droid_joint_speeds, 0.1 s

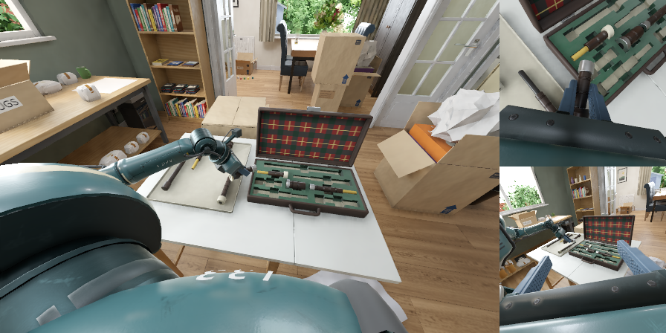R joints -21 37 58 128 -49 81 -48, 296 -319 341, 50 86 -7, 86 -50 6, 110. L joints 17 61 -23 115 -119 62 3, 478 284 103, 51 -30 -81, -52 -86 -1, 20. Torso joints 357. Base. Head 30 43. Camera 101 42 540, 63 37 -68, 50 -86 0

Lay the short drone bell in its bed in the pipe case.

[0.00, 0.00, 0.00, 0.00, 0.00, 0.00, 0.00, 0.00, 0.47, -0.35, -0.28, -0.39, 0.37, 0.18, -0.86, 0.87, 0.000, 0.000, 0.000, 0.00, 0.00, 0.00]
